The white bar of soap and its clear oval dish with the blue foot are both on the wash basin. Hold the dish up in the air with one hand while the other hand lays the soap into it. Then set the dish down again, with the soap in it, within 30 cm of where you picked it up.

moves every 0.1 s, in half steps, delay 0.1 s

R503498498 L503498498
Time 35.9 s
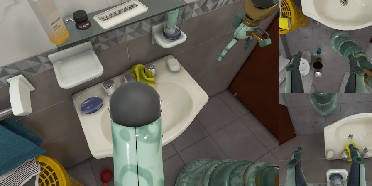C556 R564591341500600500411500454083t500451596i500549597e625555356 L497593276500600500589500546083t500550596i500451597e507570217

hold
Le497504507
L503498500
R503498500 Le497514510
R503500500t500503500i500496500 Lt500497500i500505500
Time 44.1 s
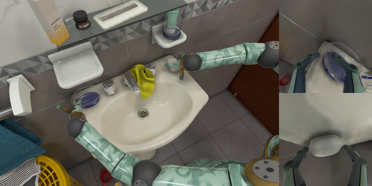C556 R534650386478574564403487481065t500462596i500538597e606606354 L430646332460550577563454563020t500515596i500485597e501626265

Rt500501500i500499500 Lt500499500i500501500
Rt500513500i500488500 Lt500495500i500504500
hold
Rt500511500i500489500 Lt500495500i500504500
Rt500496500i500495500 Lt500495500i500505500
Rt500503500i500492499 Lt500495500
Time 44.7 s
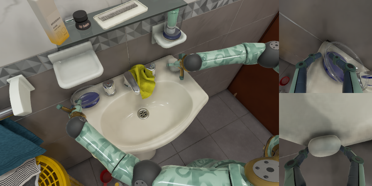C556 R534650386478574564403487481049t500467596i500527597e606606354 L430645333460550577563454563011t500510596i500489597e501626265

Rt500519498i500473491 Lt500495500i500505500
Rt500539486i500456470 Lt500495500i500505500
Rt500545478i500455460 Lt500500499i500505500
Rt500540484i500459469 Lt500498499i500502499
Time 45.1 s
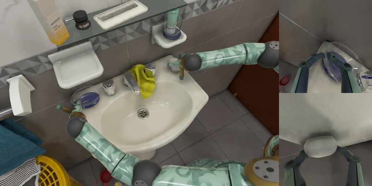C556 R534650386478574564403487481042t500467596i500520596e606606354 L430645333460550577563454563002t500506597i500493597e501626265

Rt500537487i500461475 Lt500482489i500524484
Rt500532491i500466482 Lt500471475i500535462
Rt500528493i500470486 Lt500468465i500536448
Rt500524496i500474490 Lt500469467
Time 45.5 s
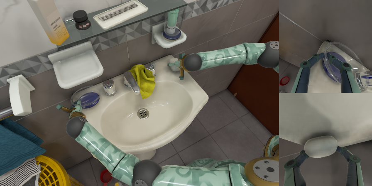C556 R534650386478574564403487481042t500468596i500521596e606606354 L430646333460550577563454563000t500503595i500495596e501626265

R500488493t500521497i500477492 L505490497t500470468i500536450
R501474487501496502500t500520497i500479493 L509480491t500471469
R499464478501486502500t500519498 L517474483500502500500
R498464467502476499500t500517498i500478493 L529474475500506500500
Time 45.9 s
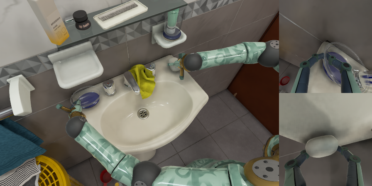C556 R534648385477573564403486480042t500469596i500522597e606605354 L431644332460550576563454563000t500503595i500495595e501626263

R496468456503468498500i500478493 L542480465500508500500
R492470454503464498500e512478506 L554488454500512500500
R493474456503464498500i500476492 L562492446500514500500
R492474454503464498500 L567492445500516500500
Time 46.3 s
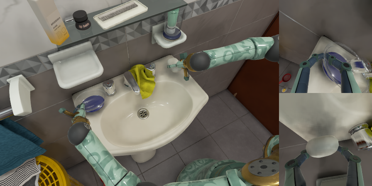C556 R532641377464573558410488459043t500469596i500523597e610601356 L438640325464550579567455559000t500502594i500495595e501627249

R490474455503464498500 L568492451502516499500
R491474457503464498500 L573492458502518499500
R491476457503464498500 L577492467500518500500t500471471i500536450
R491474457503464498500 L580488477500518500500
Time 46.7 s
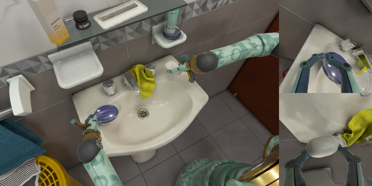C556 R529635366449572547426492433043t500469596i500523597e613597357 L455639314476550583574454549000t500502594i500494595e506625228

R490474455503464498500 L580486492500518500500
R490474455503464498500 L581486504500518500500e515506480
R491474457503464498500 L580484516500518500500
R490474455503464498500 L577484526500518500500
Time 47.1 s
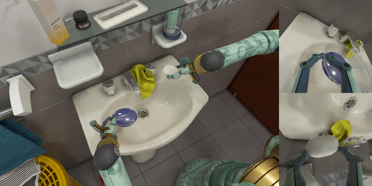C556 R526630356440572534447495416043t500469596i500523597e613594357 L472636313487550586580455539000t500502594i500495595e510628223

R490474455502464499500e498482497 L575486533500516500500
R491474457503462498500 L571484538500516500500
R490474455503462498500 L568484540500516500500
R489476454503464498500 L565484540500514500500
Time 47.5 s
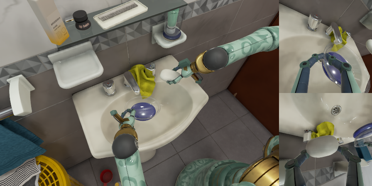C556 R523625347434573520469497405043t500469596i500523597e613591356 L486634320496550586584455530000t500502594i500495595e508626224

R488480449503468498500 L559486534500512500500
R488484445502474499500 L550488528500512500500
R489492447502482499500 L537490520500508500500e482462516
R493500459 L526492513500504500500
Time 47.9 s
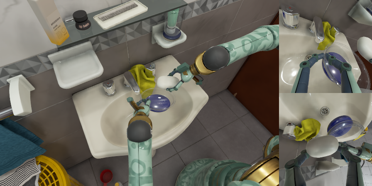C556 R520621335433574504494500400042t500469596i500523597e608589354 L499631328505550586587455521000t500502594i500495595e503617229

R497502475 L517496507502504499500
R500502490 L508498501
L503496498500500500500
hold
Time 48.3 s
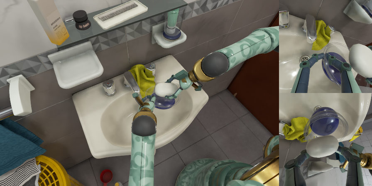C556 R518622330433574503496500400042t500469596i500523597e606589353 L502630330507550586587454519000t500502594i500495595e502616230

hold
R500502497500504500500 Li500536449
R499512496503508500500
R497518492504512499500
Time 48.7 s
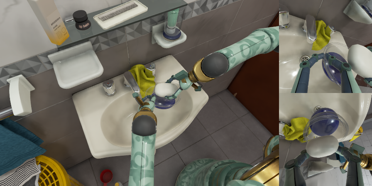C556 R518622330433574504494500400042t500469596i500523597e605589353 L502630330507550586587455519000t500502594i500495595e502616230

R494522492506514498500
R495522493504512499500
R499520498503508500500
R502516499 L503498498
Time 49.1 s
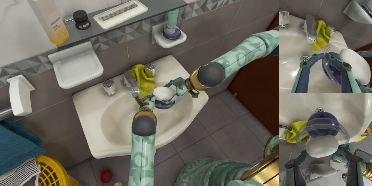C556 R517627329434574512486504401042t500469596i500523597e602590351 L502630330507550586587455519000t500502594i500495595e502616230

R502514499i500478493
R502510499t500508500i500489498 L503498498499500498500
Rt500499500i500501500 L503498498498500494500
Rt500498500i500502500 L503498498499500491500
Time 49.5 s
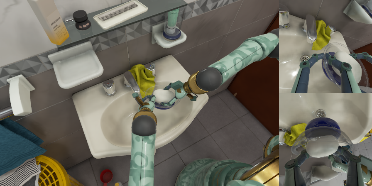C556 R516630329434574514484504401044t500469596i500523597e601592351 L502630330508551586587454519000t500502594i500494595e502615230

Rt500496500i500504500 L502498496497500490500
Rt500495500i500509500 L502498496496500488500
Rt500494500i500510499 L503496498496500488500
R504490499i500511499 L503496498496500491500
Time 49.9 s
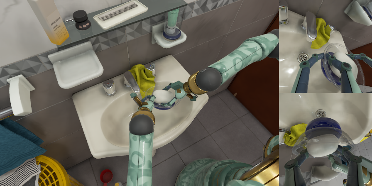C556 R516630329434574514484504401047t500468596i500526597e601592351 L502630330512552585582447520000t500502594i500494595e502615231

R506478498t500493500i500512499 L503498498497500492500t500472472i500536448
R513468498t500493499i500512498
R519462499t500496499
R533462501t500498499i500506499e522472507 L495498489500498500500
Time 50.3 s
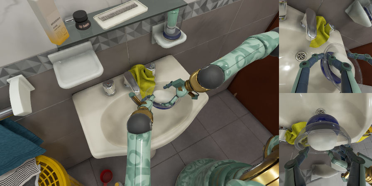C556 R517626329434574514484504401058t500464597i500533597e602590351 L502630330514552584580444521000t500502594i500494595e501615231

R547464504t500504500i500498500 L485500479500494500500e507502483
R555470505t500506501i500495501 L470504465500486500500e519526474
R558476505 L451508449500480500500e531550471
R550484504t500503500 L432512443500474500500
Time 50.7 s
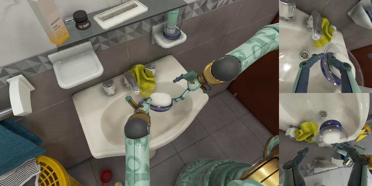C556 R526619330434574514484504401060t500465596i500536596e610584354 L498631326510552585579444526000t500502594i500494595e504618228

R537488503 L420512446500470500500
R521492502i500499500 L411512458500468500500
L406512471500468500500
L404512485500468500500
